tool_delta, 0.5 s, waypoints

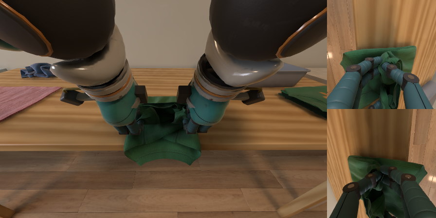R 68 182 222, 0 85 53, 1 53 -85, 0, tips 0 -9 146, 12 4 148, -12 5 147. L -68 182 219, 0 85 52, 0 -52 85, 0, tips 0 8 147, 12 -6 148, -12 -6 147. Base. Head 0 34. Camera 236, 0 57 82, 100 0 0

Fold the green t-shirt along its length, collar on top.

R501480512500500500500t500516492i500487494m500490495 L500521512500500500500t500484492i500514494m500511495 B477500500
